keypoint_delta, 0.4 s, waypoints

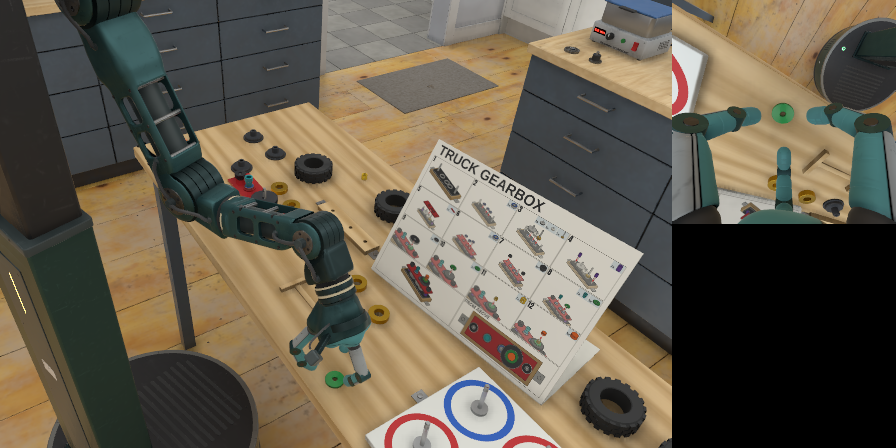R 40 792 610, -1 100 0, -58 0 82, 59, tips 0 -38 145, 33 19 145, -32 19 145. Base. Camera 836, 3 63 78, 100 -5 0

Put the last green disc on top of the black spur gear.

R500500500493500511507500490t500505492i494496492m506496492 B500500500
